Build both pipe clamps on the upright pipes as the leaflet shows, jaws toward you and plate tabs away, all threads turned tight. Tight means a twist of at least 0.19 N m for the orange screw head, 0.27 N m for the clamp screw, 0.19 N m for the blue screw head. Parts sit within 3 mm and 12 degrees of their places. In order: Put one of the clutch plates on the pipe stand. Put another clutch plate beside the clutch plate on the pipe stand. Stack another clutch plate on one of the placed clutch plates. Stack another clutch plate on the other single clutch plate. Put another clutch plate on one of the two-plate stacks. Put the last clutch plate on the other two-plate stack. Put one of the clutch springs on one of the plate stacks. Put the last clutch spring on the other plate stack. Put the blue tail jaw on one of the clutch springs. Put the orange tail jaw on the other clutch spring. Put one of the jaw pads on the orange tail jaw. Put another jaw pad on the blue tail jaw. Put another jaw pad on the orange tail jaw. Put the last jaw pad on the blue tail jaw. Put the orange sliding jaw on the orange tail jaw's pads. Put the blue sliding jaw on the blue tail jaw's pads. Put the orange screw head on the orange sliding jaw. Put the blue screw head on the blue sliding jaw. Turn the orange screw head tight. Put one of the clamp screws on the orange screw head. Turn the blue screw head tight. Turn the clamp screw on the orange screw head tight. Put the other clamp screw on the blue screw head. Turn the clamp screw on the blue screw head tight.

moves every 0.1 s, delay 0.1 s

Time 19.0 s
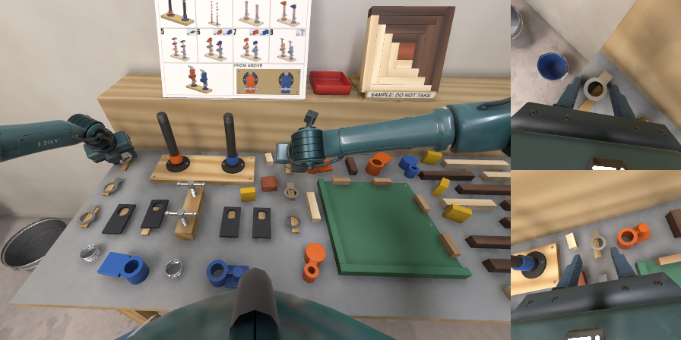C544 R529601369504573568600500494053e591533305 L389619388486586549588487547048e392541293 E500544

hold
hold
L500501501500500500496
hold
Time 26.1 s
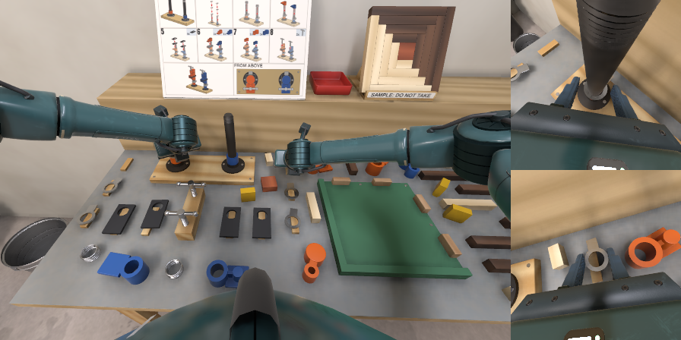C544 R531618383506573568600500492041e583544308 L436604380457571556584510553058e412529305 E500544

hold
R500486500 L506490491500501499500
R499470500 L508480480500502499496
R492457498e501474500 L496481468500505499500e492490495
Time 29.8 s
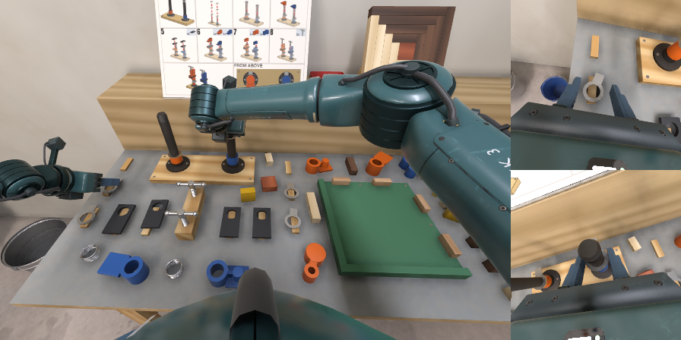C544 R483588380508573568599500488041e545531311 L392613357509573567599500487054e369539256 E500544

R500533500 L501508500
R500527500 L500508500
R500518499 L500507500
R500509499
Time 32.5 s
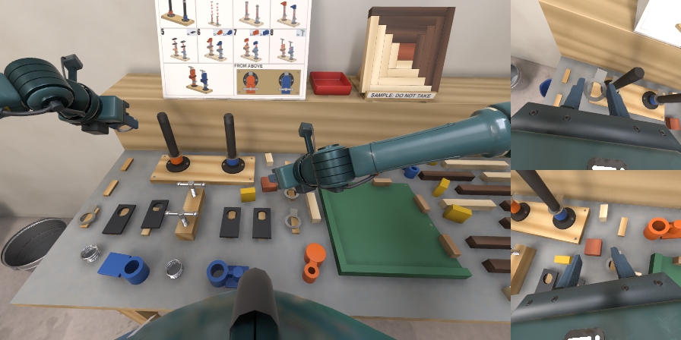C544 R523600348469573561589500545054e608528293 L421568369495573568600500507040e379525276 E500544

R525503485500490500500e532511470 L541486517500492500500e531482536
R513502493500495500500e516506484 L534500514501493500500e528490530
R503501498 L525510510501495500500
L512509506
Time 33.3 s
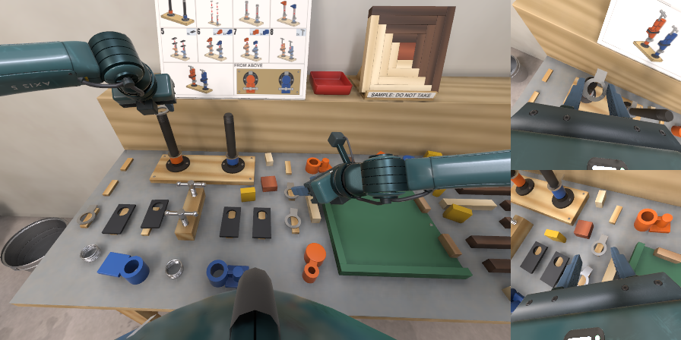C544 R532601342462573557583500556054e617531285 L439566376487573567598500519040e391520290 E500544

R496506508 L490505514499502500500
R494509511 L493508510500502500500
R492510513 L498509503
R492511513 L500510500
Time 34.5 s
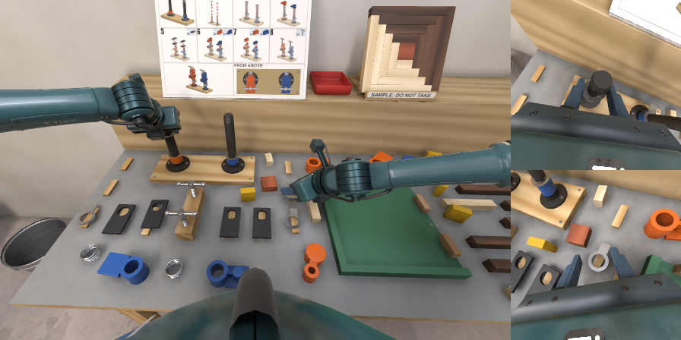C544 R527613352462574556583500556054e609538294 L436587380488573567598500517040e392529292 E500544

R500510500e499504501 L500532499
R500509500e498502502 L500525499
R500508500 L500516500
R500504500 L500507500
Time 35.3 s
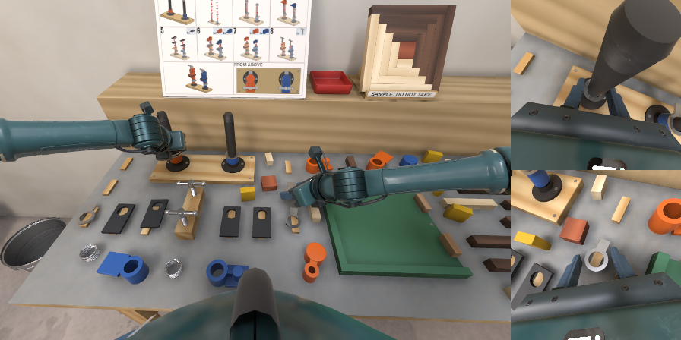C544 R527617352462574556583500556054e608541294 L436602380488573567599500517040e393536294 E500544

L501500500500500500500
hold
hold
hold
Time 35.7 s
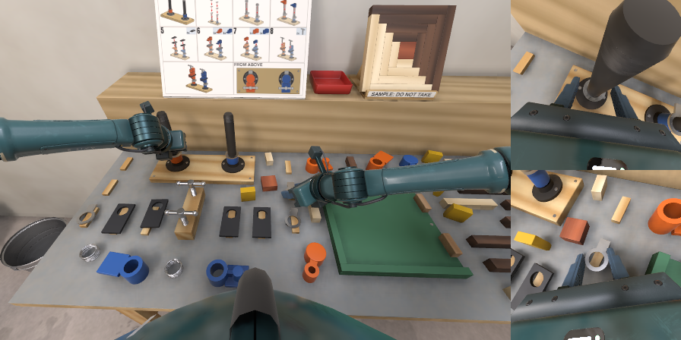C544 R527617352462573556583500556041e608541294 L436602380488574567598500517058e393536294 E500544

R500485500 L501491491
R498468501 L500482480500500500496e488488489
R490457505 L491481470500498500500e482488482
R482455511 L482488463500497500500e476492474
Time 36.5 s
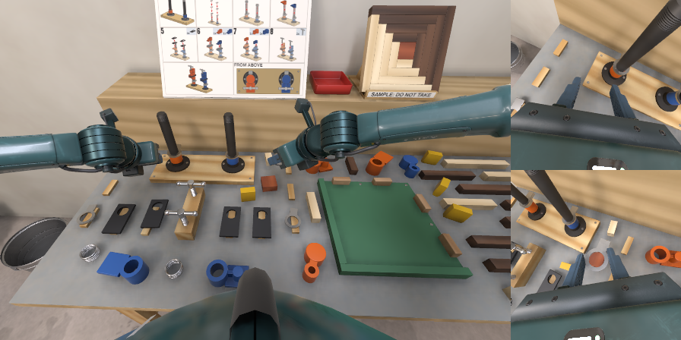C544 R512587361461573556583500556041e597520300 L423596355484573566597500524054e376534274 E500544

R468462520 L467507462500495500500
R467461521 L467506462500496500500
R465465522e464485510 L468505463500496500500
R464470523 L468505462500496500500
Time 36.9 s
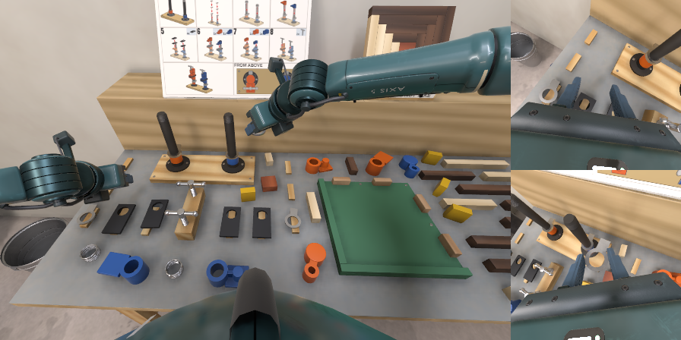C544 R500572369461573556583500556041e587514303 L410598340480573565596500530054e369537259 E500544

R467481521 L468505462500495500500
R473492517500500500500 L469505463499495501500
R485498510 L475504470499496500500
L482503479500498500500
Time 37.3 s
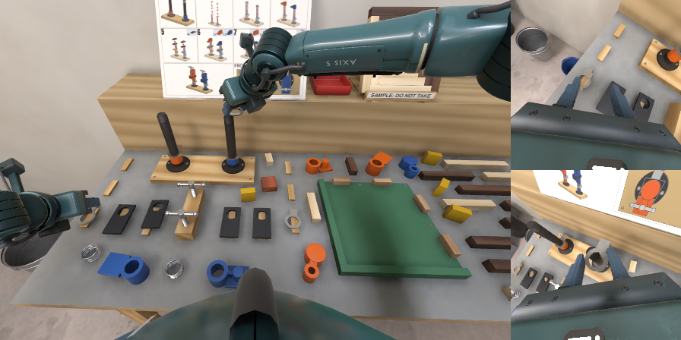C544 R486566377461573556582501557041e572513307 L397601324475573563593500536054e366540235 E500544

L490502488e502504479
R501500500 Le501504493
hold
hold
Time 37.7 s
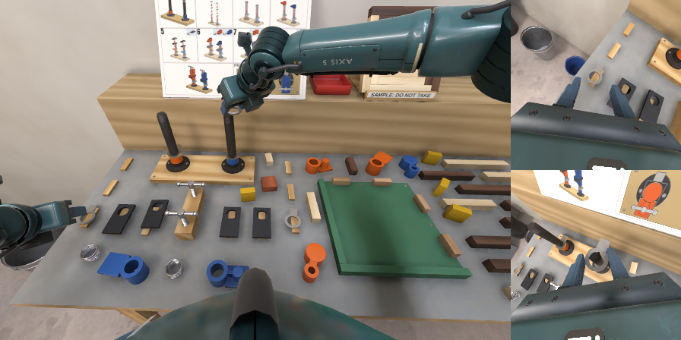C544 R486565377461573556582500557041e570513307 L393601319475573563593500537054e366542225 E500544

R492502504500501500500 L498502504500499500500
R485505508500502499500 L496505509
R488509506 L494509513
R497510502 L493510515
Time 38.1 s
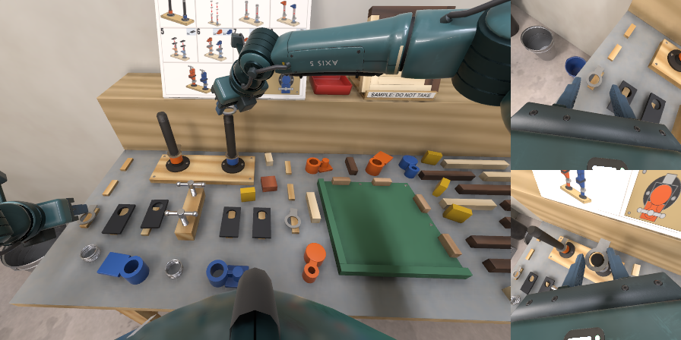C544 R482567379463574556583500555041e566514308 L392603322474573563593500538054e366541227 E500544

R501510500 L494510516
R501511500 L494511515
R499516500 L495511511
R499522499e497506502 L497510507
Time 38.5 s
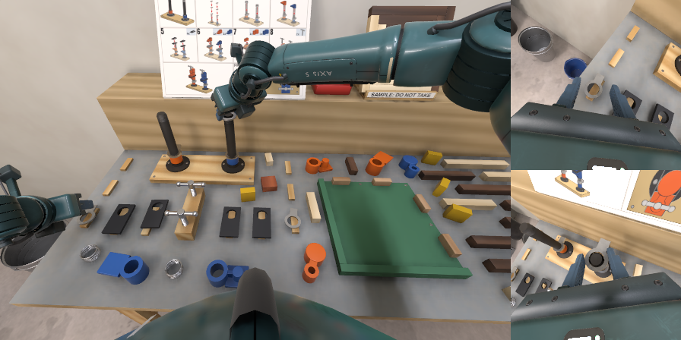C544 R482572380463574557583500555041e565516309 L389607329474573563593500538054e366541235 E500544

R500528499 L499510504
R500533500 L499509503
R500535500 L499509501
R500534500 L500510500
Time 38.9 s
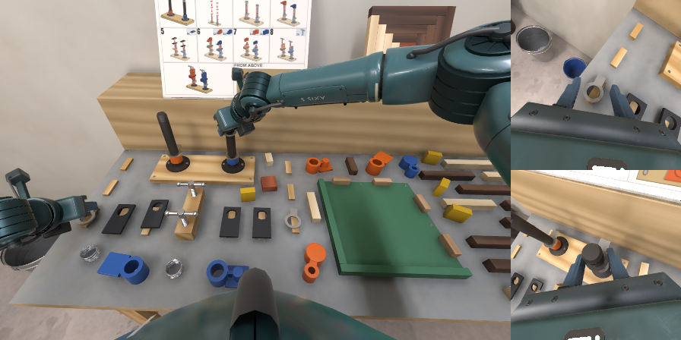C544 R482585380463574557583500555041e563521310 L388612330474573563593500538054e366540239 E500544

R500533500 L500510500
R500532500 L500510500
R500524500 L500509500
R500516499e497508501 L500508500
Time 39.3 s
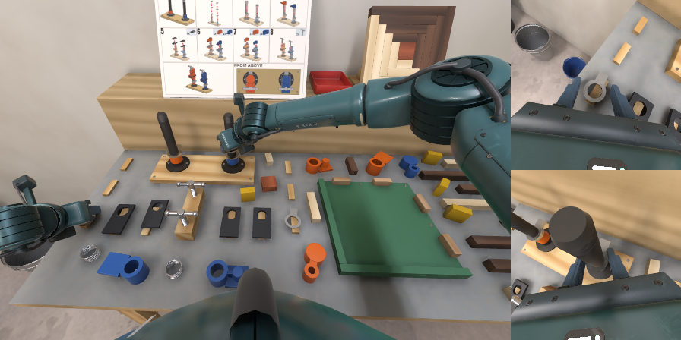C544 R482600380463574557583499555041e561531312 L388617330474573563593500538054e366541241 E500544

R500508499e498501500
hold
hold
R499500500500500500517 L500501500500500500478
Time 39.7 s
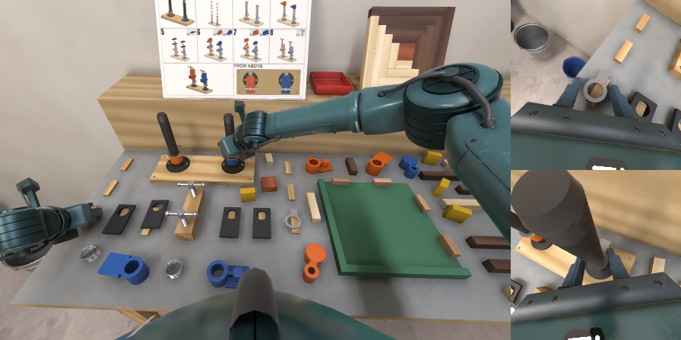C544 R482602380463574557583499555041e561531312 L388618331474573563593500538054e366541242 E500544

hold
hold
hold
hold
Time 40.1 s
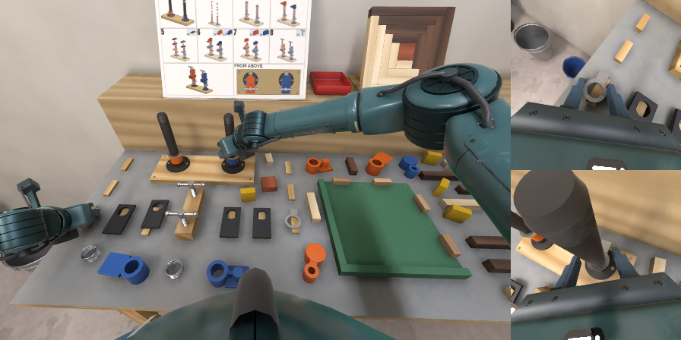C544 R482602380463574557583500555058e561532312 L388618331474573563593500538040e366541242 E500544

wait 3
R506489492 L500485500
R513481482500502500496 L501470501
R520481471500507501500 L506459505
R524488463500512500500 L511454510
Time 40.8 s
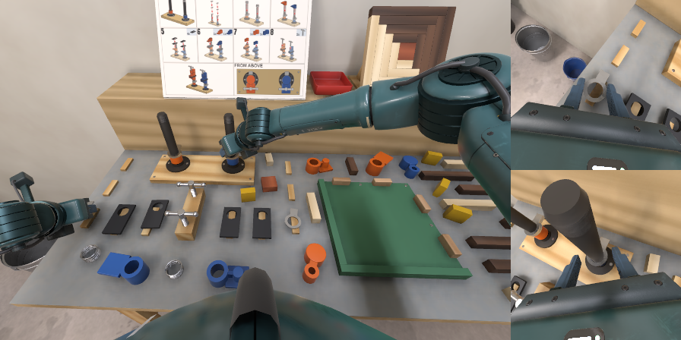C544 R485598376464573557584499554056e565528311 L389612331474573563593500538040e366540239 E500544

R524496462500515500500e519491495 L518456517500501500500
R524502461500517500500e512497497 L524461522
R525505462500518500500e508500498 L528466526500501500500
R525506462500519500500e505501499 L531468529500502500500
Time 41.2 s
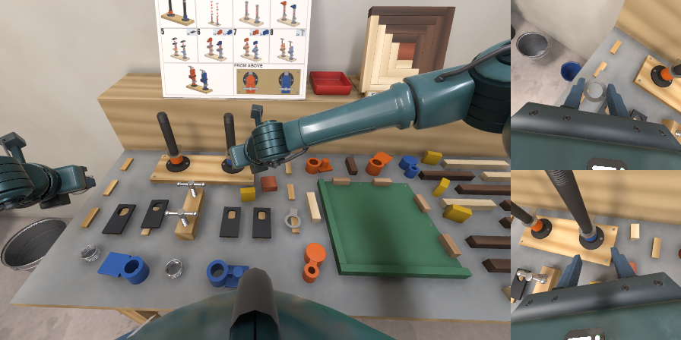C544 R495595359476573564594500535054e574523309 L396593337475573563593500537040e366538244 E500544

R525506461500519500500e501502500 L532470530
R525506460500519500500e499503501 L533471530501502500500
R525506461499518500500e496505501 L533473529501502500500
R525507460499518500500e493507502 L534473530501502500500
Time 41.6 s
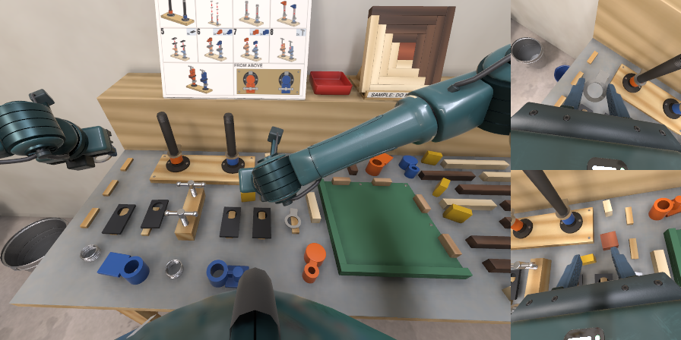C544 R506597342494573568600500508054e576524309 L410579350477573564594500535040e371533262 E500544

R525506460499518499500 L534475531
R524506460499518499500 L534476532500502500500
R521506466500516500500 L535480532
R517504473500513500500 L535484531501502500500e531485533
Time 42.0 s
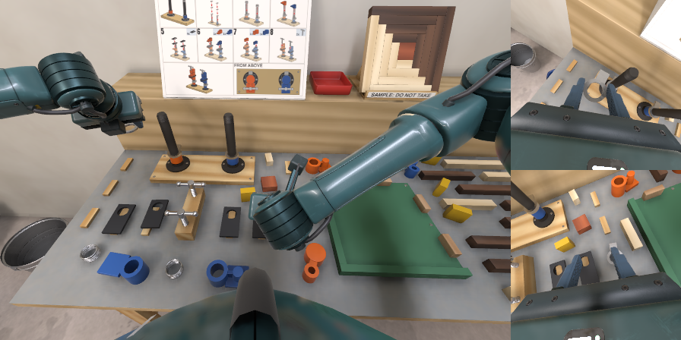C544 R517600325512573567598500482054e574527310 L425568364478573564595500532040e381526279 E500544

R509503485499507499500 L530494526501502500500e526491526
L521502519
R500501499 L511505511
hold
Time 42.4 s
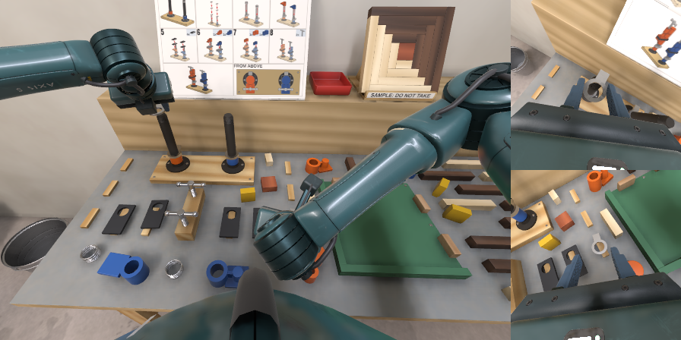C544 R521601317521573565595500470054e572531311 L438566376480573565595500530040e393523292 E500544

hold
hold
R501503504 L497501505
R503505508 L494502509
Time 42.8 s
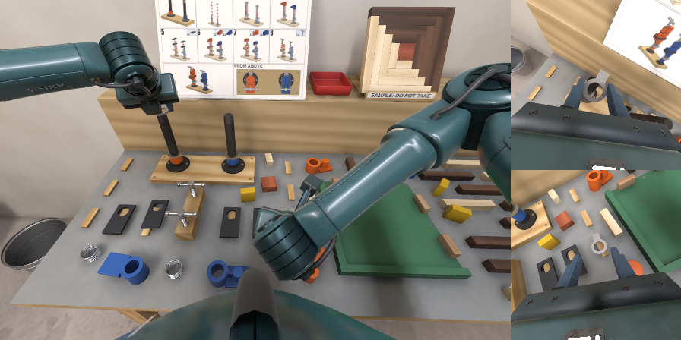C544 R521601317521573565595500470054e572531311 L438566377480573565595500530040e393523292 E500544

R505508511 L494503510
R505510512500501500500 L495504508
R506510513 L497506505
R506510514 L499509501
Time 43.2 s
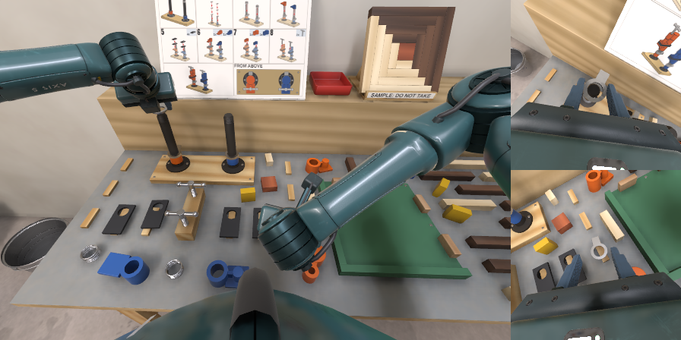C544 R523605322521573565595499469054e575532310 L436567380480573565595500530040e394525293 E500544

R505511512 L500510500
R504511509e502503499 L500511500
R503509506e501502500 L500515500e501503501
R502507504e500503500 L500521500e501504502
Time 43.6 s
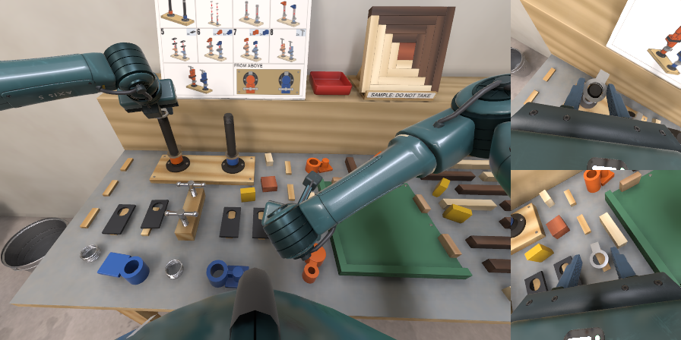C544 R525609327522573565595499469054e577533310 L436571381480573565595500530040e394526293 E500544

R501508502e500503501 L500526500
R500510501 L500534499499500500500
R500509501 L500534500
R500509500 L500535500
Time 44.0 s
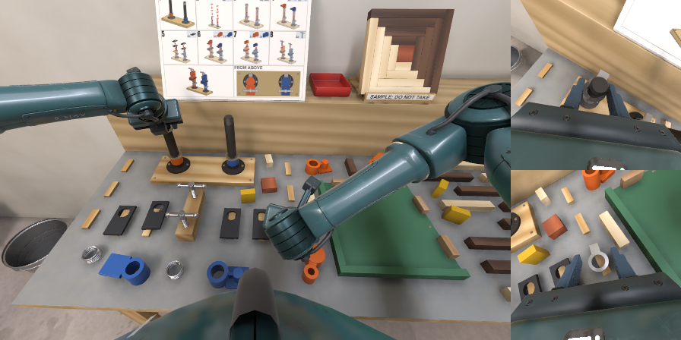C544 R526614328521573565595499469054e577537310 L436584381480573565595500530040e394530294 E500544

R500508500 L500532500
R500509500 L500530499
R500508500 L500524499
R500506500 L500516500
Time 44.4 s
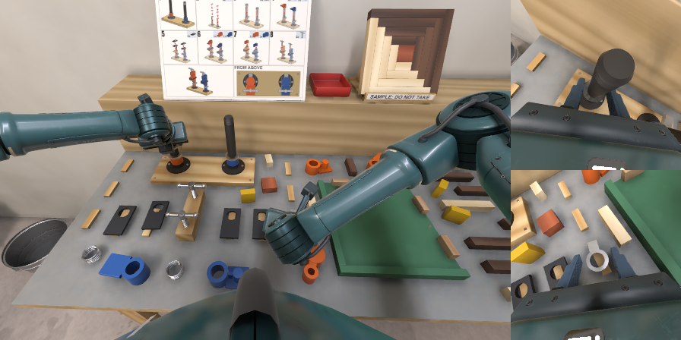C544 R526618328521573565595499469054e576540310 L436600381480573565595500530040e395539296 E500544

R500504499 L500507500
hold
hold
R500500500500500501479 L500500500500500500518
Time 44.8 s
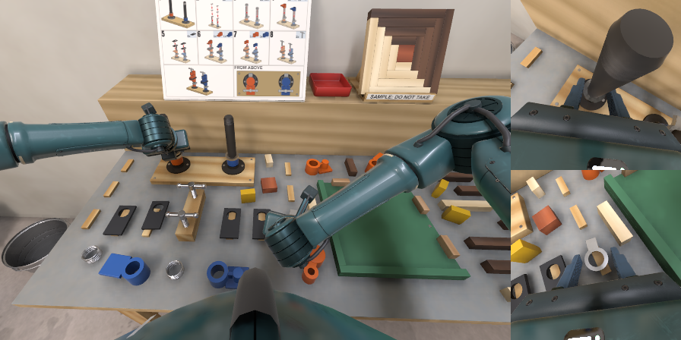C544 R526620328521573565595499469054e576541310 L436603381480573565595500530040e396540296 E500544

hold
hold
hold
hold
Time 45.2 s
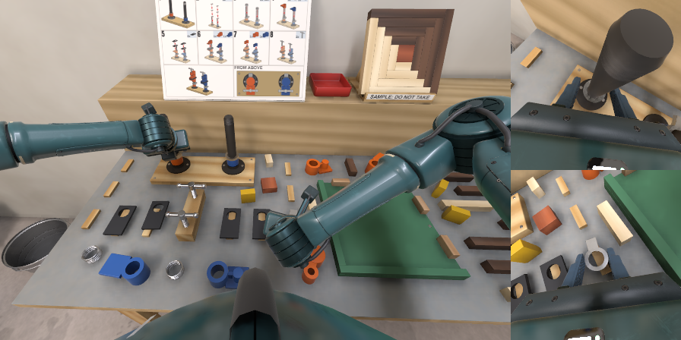C544 R526620328521573565595500469041e576541310 L436603381480573565595500530058e396540296 E500544

hold
R500484501501500499490 L503489489500501500500
R498468502 L503479477500504500490
R492460509500499500500 L495481467499513501500
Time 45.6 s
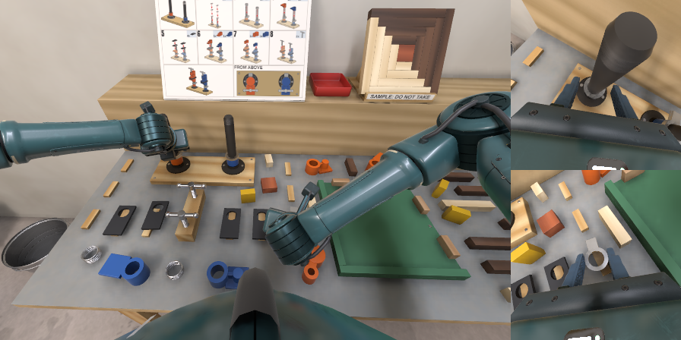C544 R526615328521573565595500469040e576539310 L437600377481573565596500529057e395539295 E500544

R485458518500498500500e498472498 L486490462499523501500
R478460526500497500500e494472499 L479499460498530501500
R474464529500497500500e490478500 L477504461498532501500
R476468529500497500500e488483500 L478504465498530501500
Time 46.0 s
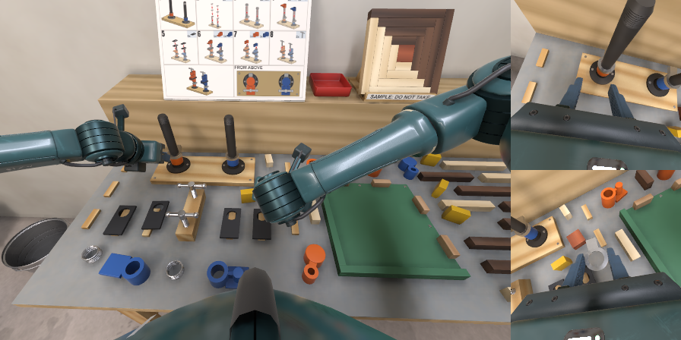C544 R517596339519573566596500473040e575526310 L429597359507575566599502487048e375536272 E500544

R477470528500497500500e488484499 L480505467498528501500
R478472526501497500500 L481504469499526501500
R479474524501497500500 L481503470499525501500
R480474525500497500500 L481503470499525501500
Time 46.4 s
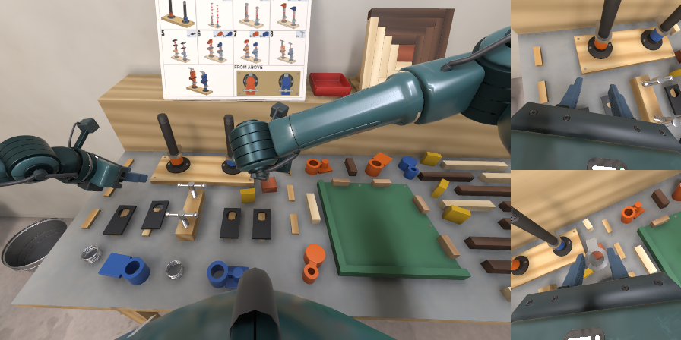C544 R508584349516573567597500476040e571521309 L422598346528576558589503454048e369536256 E500544

R479475526500497500500 L481504469499525501500
R477475527500497500500 L480505467499526501500
R475476528500497500500 L479504465498528501500
R472478533501496500500 L477504462498531502500
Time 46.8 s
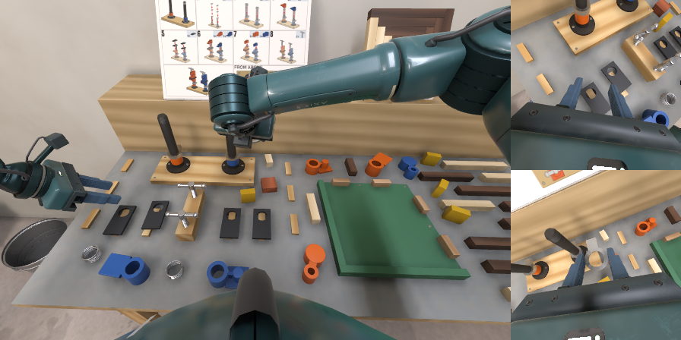C544 R498573361513573567598500481040e564517309 L413600332547578542565503424048e366539241 E500544

R471483535501496500500 L476505459499533501500
R474490530500497501500 L474505458499533501500
R482497521500497500500 L475504460498531501500
R492499510501498500500 L478504465498527502500
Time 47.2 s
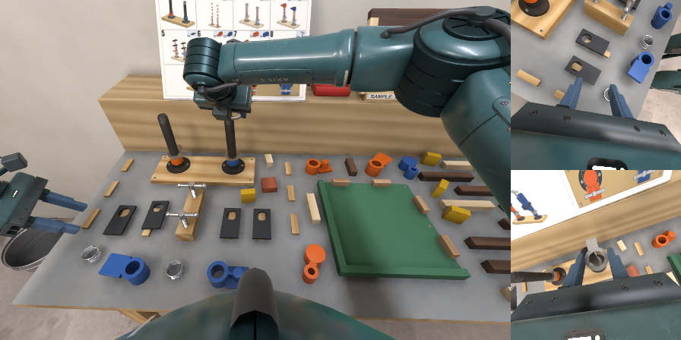C544 R486567375510574567599500486040e550519310 L401601312560579512517501401048e366540233 E500544

R498500502 L484504474499520502500
L492502487499511501500
hold
hold
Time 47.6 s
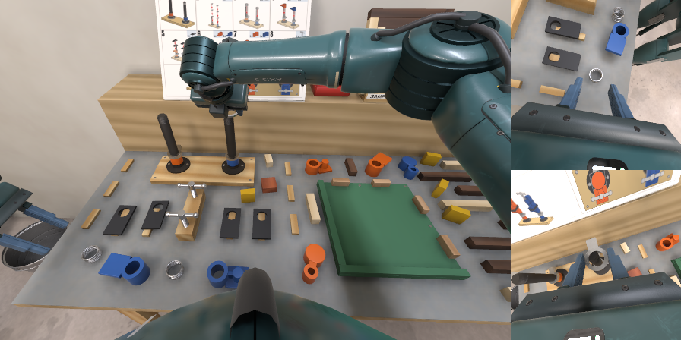C544 R486567376509573568599500487040e550519310 L396602305560580499498500400048e366540233 E500544

hold
hold
R496503508500501500500 L504503500
R492506514 L508506499
R493509510 L512510499
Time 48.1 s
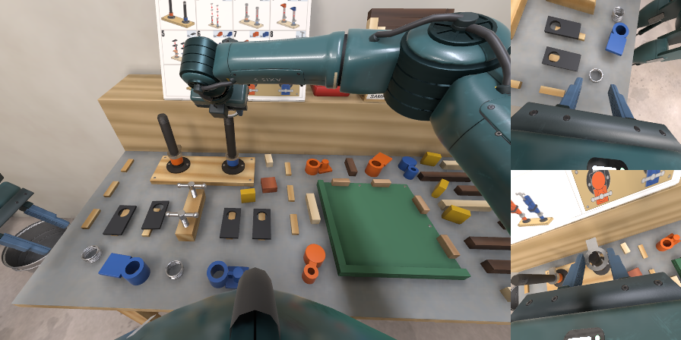C544 R485568378510573568599500486040e546521310 L398603305560580499498500400048e366540234 E500544

R497509503500500500500 L515511499
R500509500 L516512498
R500511500 L515512498500499500500
R500516500 L511511499
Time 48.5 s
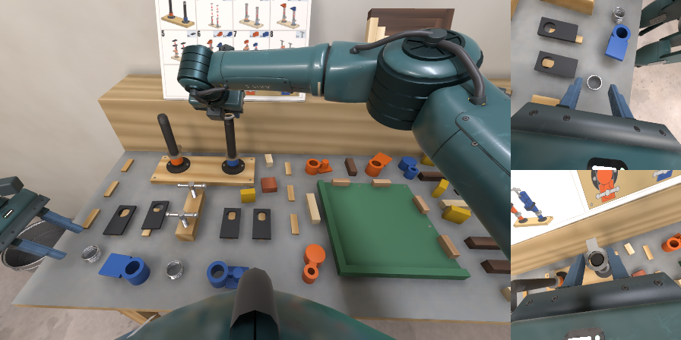C544 R483571380510573567599500486040e545523310 L403607305560580499498500400048e366540235 E500544

R500521500 L507510499
R500527500 L504510500
R500532500 L502509500
R499534500 L501509500
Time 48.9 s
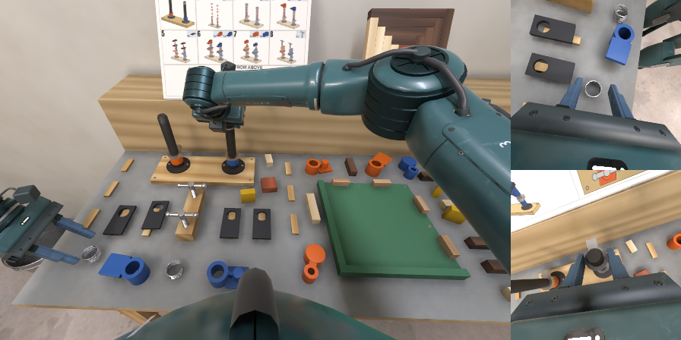C544 R483582380510573567599500486040e544529311 L407613304560580500499500400048e366540236 E500544

R499533500 L500510500
R500533500 L500510500
R500531500e495515500 L500509500
R499524499e495509499 L500509500
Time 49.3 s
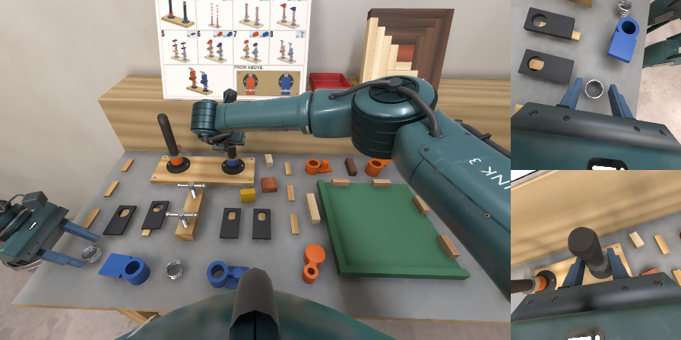C544 R483595380510573568599500486040e543535311 L407616304560580500499500400048e366540238 E500544

R500515499 L500508500
R500508500 L500505500
hold
hold
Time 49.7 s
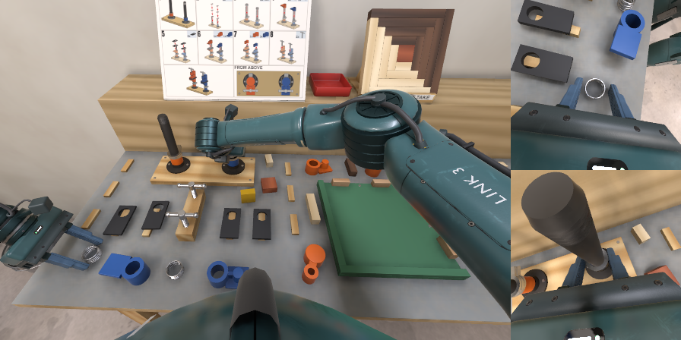C544 R483603380510573568599500486040e542539311 L407620304560580500499500400048e366540240 E500544

R500500500500500500517 L500500500500500500478
hold
hold
hold
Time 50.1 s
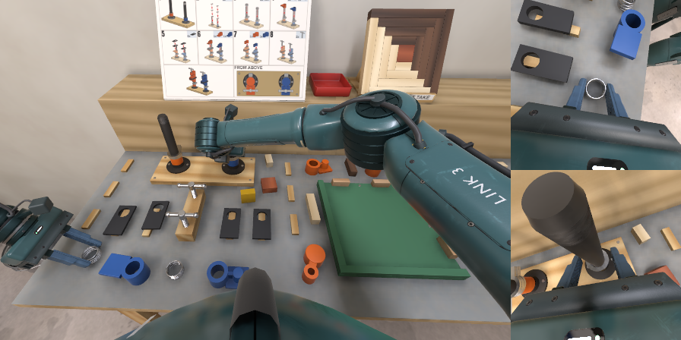C544 R483603380510573568599500486057e542539311 L407620304560580500499500400035e366540239 E500544

hold
hold
R499490490 L500486500
R497480480500498500490 L501471502
R494478472499492500500 L505463511500495500500
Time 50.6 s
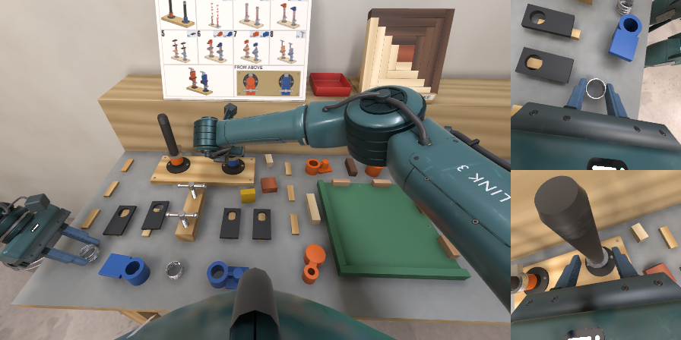C544 R483600377509573568599500486057e542538311 L407616304560580500499500400035e366540238 E500544

R492484470498486500500 L509463522499490499500
R491491473499484499500 L513468531499486499500
R491496475499483499500 L515473537500483500500
R491498477498482500500 L515476538501482500500
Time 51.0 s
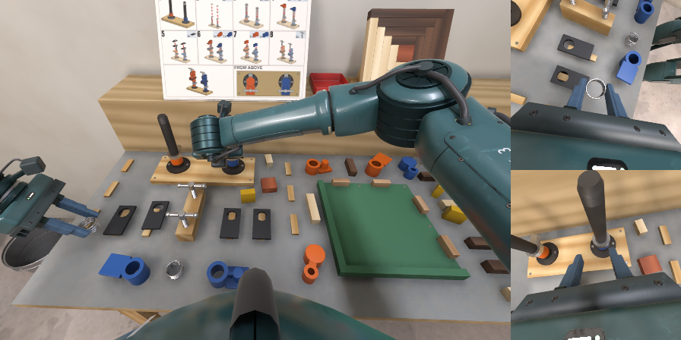C544 R479594364496574567600499507047e550530312 L411601315559580509516499401035e366539238 E500544

R492499477498482500500 L516477538501482500500
R492499477499482499500 L516477538500483500500
R492498477499482499500e512492499 L515477538500482500500
R492498476498483500500e511493499 L514477537500482500500
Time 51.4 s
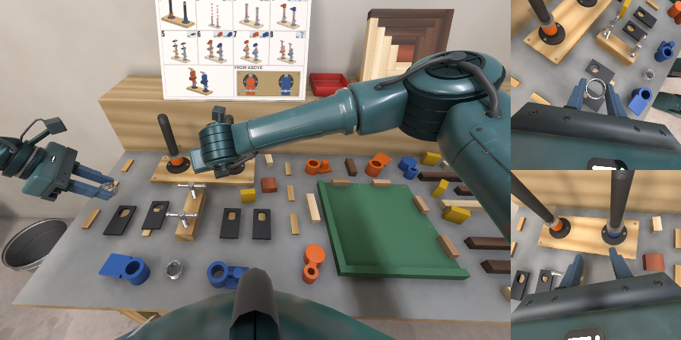C544 R475593354479575562594498534047e557528312 L418590332554580525542500409035e367538246 E500544

R492500474498483500500e511495499 L514477537500482500500
R492500473499482499500 L514477538500482500500
R492501471499482499500 L515477538501482500500e509488527
R492502469498483499500 L514478537500482500500e511485528
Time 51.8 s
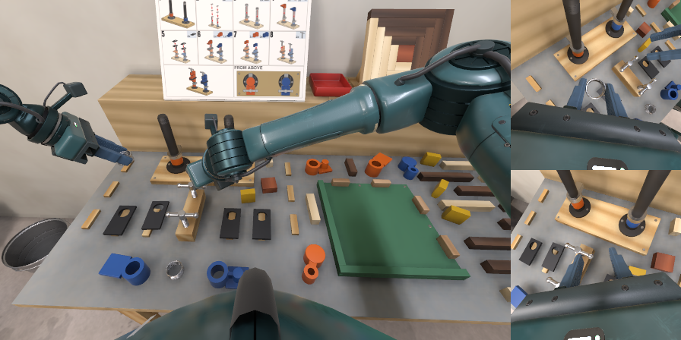C544 R472593342464577553581498558047e562525311 L424580349546580539565500424035e369535258 E500544

R493503466498482499500 L514477536500482500500e513484528
R493505461498482500500 L514477537500482500500e516485530
R493506458499483500500 L513478536500483500500e518484529
R493509453499484499500 L511481530500485500500
